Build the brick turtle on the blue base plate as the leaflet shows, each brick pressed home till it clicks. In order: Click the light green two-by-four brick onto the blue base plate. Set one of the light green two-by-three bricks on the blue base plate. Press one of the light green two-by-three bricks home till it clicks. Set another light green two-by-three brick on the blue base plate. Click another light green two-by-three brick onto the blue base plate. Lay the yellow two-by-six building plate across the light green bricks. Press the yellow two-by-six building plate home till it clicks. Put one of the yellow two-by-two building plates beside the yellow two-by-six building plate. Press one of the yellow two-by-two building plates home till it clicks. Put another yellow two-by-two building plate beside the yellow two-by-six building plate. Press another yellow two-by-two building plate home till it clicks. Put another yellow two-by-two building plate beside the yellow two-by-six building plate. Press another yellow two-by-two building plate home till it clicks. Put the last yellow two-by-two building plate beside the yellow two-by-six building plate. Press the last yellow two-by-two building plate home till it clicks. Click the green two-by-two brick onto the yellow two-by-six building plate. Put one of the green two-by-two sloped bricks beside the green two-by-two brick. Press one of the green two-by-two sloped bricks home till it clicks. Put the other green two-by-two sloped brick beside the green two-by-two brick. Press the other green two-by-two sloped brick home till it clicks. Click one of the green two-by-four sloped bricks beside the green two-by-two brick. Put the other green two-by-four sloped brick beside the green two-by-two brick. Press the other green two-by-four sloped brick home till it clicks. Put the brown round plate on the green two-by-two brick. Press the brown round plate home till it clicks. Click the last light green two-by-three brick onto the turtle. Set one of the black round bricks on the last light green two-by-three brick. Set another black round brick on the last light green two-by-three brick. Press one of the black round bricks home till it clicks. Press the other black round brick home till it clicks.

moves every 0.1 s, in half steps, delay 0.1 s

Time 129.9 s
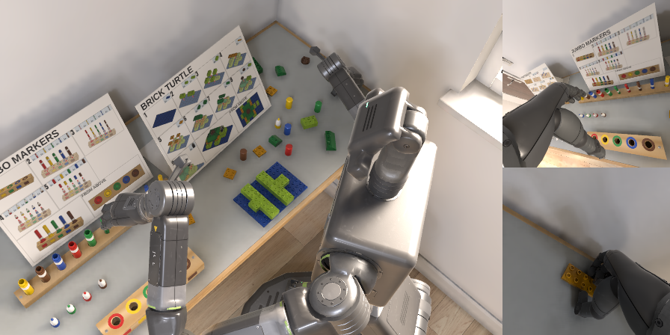C558 R591867555500600500581500559018t517523606i517568607m506544575r490540566l479539559e603820467 L444782386500600500595500468096t515512623i521394624m504394625r487393622l472396602e470775310

hold
Ri500496500
Ri501496500
Ri501496500
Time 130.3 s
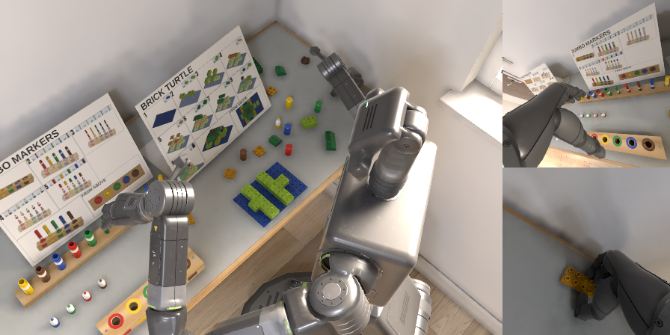C558 R591867555500600500581500559019t516519606i518564607m506544575r490540566l479539559e603820467 L444782386500600500595500468096t515512623i521394624m504394625r487393622l472396602e470775310

Rt500503500i500499500m500500499
Rt501508499i501496498m500500497r500501498l500501498
Rt501512497i501492496r500500497l501500497
Rt501511497i502490495m500500497l501500497
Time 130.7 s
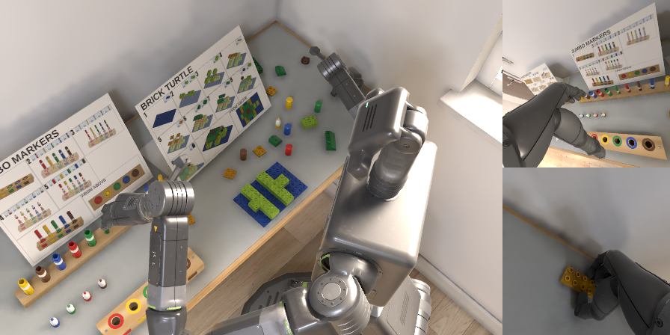C558 R591867555500600500581500559016t517523607i518565608m506544572r490540564l479539557e603820467 L444783386500600500595500468096t515512623i521394624m504394625r487393622l472396602e470775310

Rt501511496i502486494m500500497r500500497l501501498
Rm500500497r500500497l500500498
Rm500500497l500500498
Rm500500497r500500497l500500498
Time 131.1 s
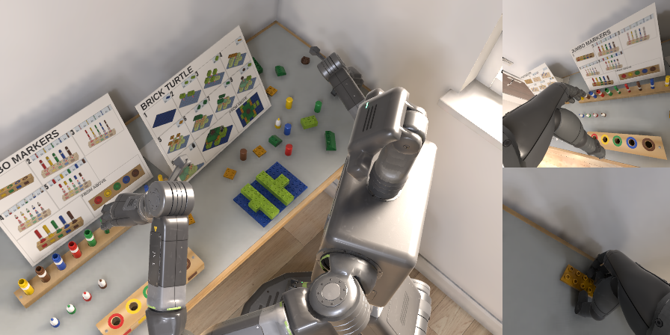C558 R591867555500600500581500559016t517524607i518565608m506544569r491540561l479539555e603820467 L444783386500600500595500468096t515512623i521394624m504394625r487393622l472396602e470775310

R500498500
R500484500m500500497r500501497l500501498
R497466496500498500500
R485450474500486500500t499510495m500500497r499501498l500501498
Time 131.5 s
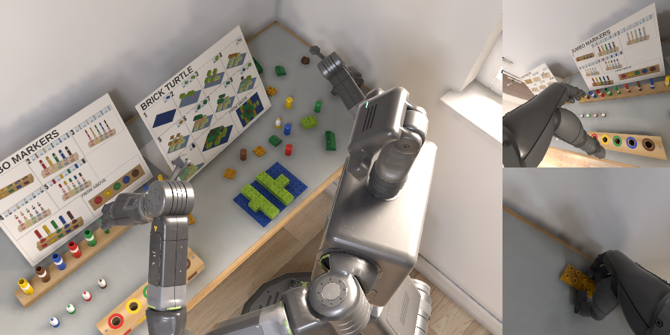C558 R590865555500600500581500559016t518524608i517565609m506544565r491541558l479540552e603820467 L444783386500600500595500468096t515512623i521394624m504394625r487393622l472396602e470775310

R466446445500472500500e536504463
R446450414500458500500e547508441
R433456396500450500500m500501499r500502499l500501499e548506432
R425468382500446500500e546504427
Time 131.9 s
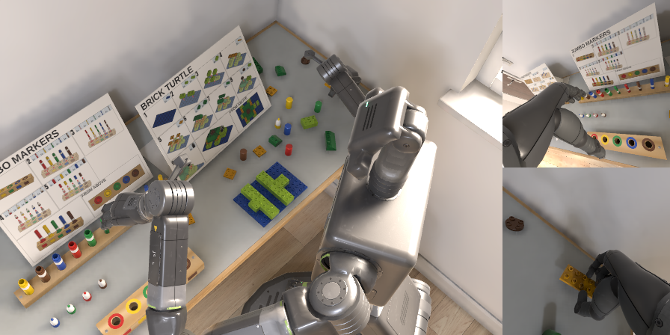C558 R581855540500600500563500578016t518524608i517565609m506544563r490541557l478541551e611821457 L444783386500600500595500468096t515512623i521394624m504394625r487393622l472396602e470775310

R424476384500446500500e542498434
R423484382499446502500e541494440
R422488383499446502500e537492447
R421492381497444501500e534490453
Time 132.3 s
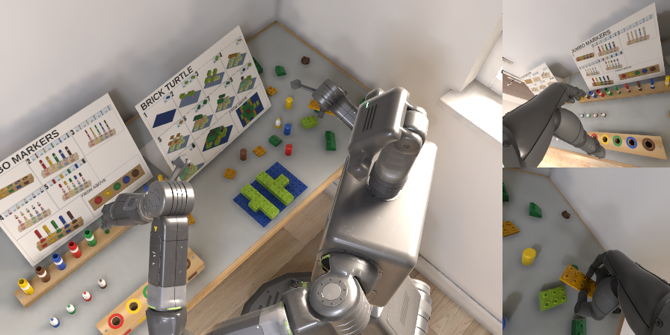C558 R566851517500600501530499595016t518524608i517565609m506545563r490543556l478542551e619820445 L444783386500600500595500468096t515512623i521394624m504394625r487393622l472396602e470775310

R423496382497446501500e528488461
R421498381499446502500e524488468
R420500382499446502500e524486488
R421504381500444500500e519488503
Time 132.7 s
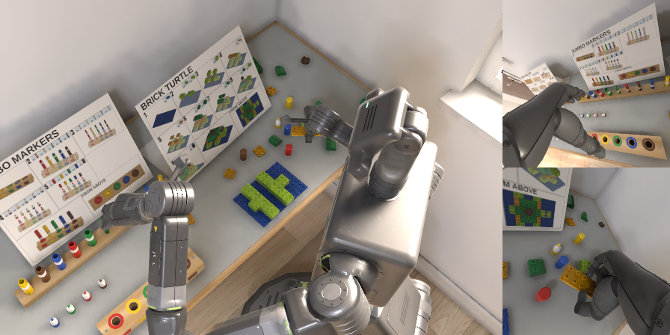C558 R550851493500600500493500600016t518524608i517565609m506545563r490543556l478542551e624818438 L444782386500600500595500468096t515512623i521394624m504394625r487393622l472396602e470775310

R424508384500446500500e507496504
R424512384497446501500e494504499
R423512386497446501500e484510500
R425516390499448502500e478514504
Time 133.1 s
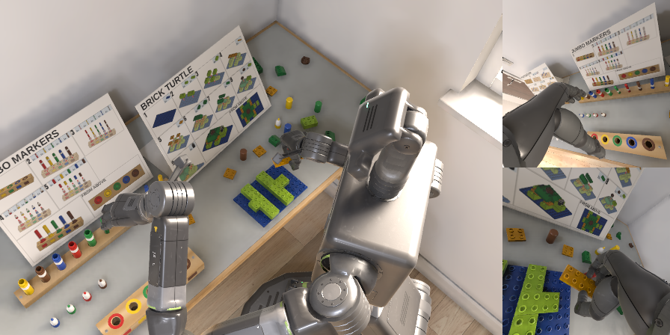C558 R535853469500600500457500590016t518524608i517565609m506545563r490543556l478542551e624818439 L444782386500600500595500468096t515512623i521394624m504394625r487393622l472396602e470775310

R430522397499450502500t498510495
R443522415499458502500
R457520436500468500500
R476514464500482500500
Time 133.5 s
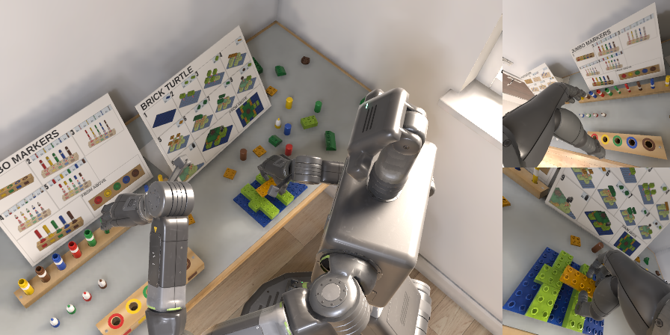C558 R524857451500600500432500574016t517524608i517565609m506545563r490543556l478542551e619821439 L444783386500600500595500468096t515512623i521394624m504394625r487393622l472396602e470775310

hold
hold
hold
hold
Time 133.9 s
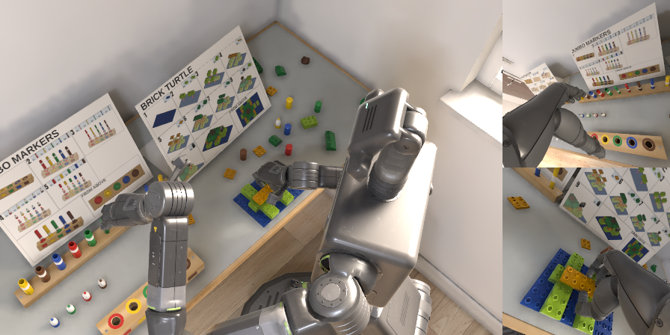C558 R522858450499600500430500572016t517524608i517565609m506545563r490543556l478542551e618822439 L444782386500600500595500468096t515512623i521394624m504394625r487393622l472396602e470775310

hold
hold
R501500503
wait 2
R499500502
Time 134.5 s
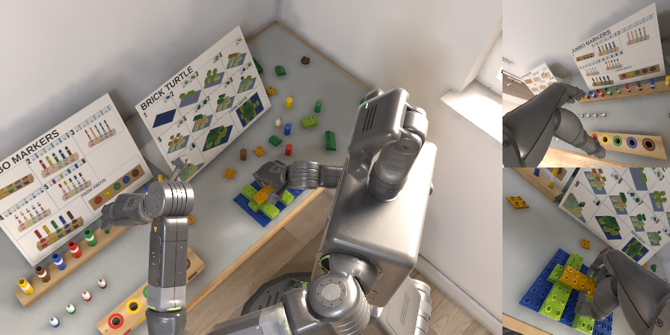C558 R523858450499600500430500572016t517524608i517565609m506545563r490543556l478542551e618822439 L444783386500600500595500468096t515512623i521394624m504394625r487393622l472396602e470775310

hold
hold
R500502500492500507500
R502508501485500510500
R502510501488500510500
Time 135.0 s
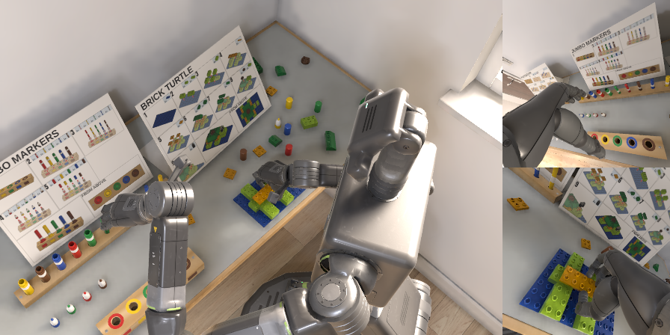C558 R522859450496600495430501572016t517524608i517565609m506545563r490543556l478542551e620820440 L444783386500600500595500468096t515512623i521394624m504394625r487393622l472396602e470775310

R502508501
R499504502
R496502503500498500500
R497500501500500500500
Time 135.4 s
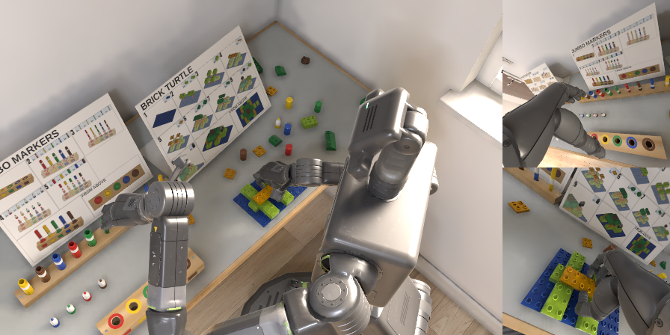C558 R523860450494600493430501571016t517524608i517565609m506545563r490543556l478542551e622820441 L444782386500600500595500468096t515512623i521394624m504394625r487393622l472396602e470775310

R499500497500504500500
R502500496500502500500
R504500497500496500500
R503500504500498500500
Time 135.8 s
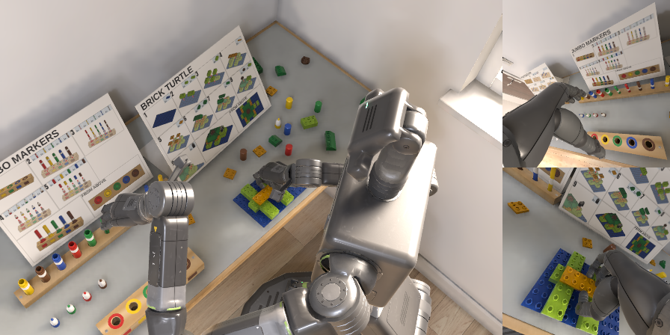C558 R523860450494600493431501572016t516524608i517565609m506545563r490543556l478542551e622820440 L444783386500600500595500468096t515512623i521394624m504394625r487393622l472396602e470775310

R502502505500504500500
R500502504500504500500
R498504499500500500500
R498510499
